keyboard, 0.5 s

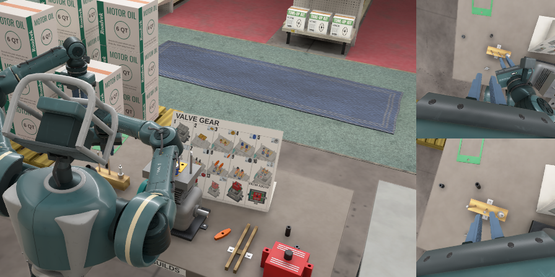R -319 1008 1460, -5 93 38, 99 0 12, 18. L -403 823 1476, 0 100 1, 92 0 -39, 18. Base. Camera 1165, 3 54 84, 100 -5 0

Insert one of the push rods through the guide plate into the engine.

R> a1 f26 w10
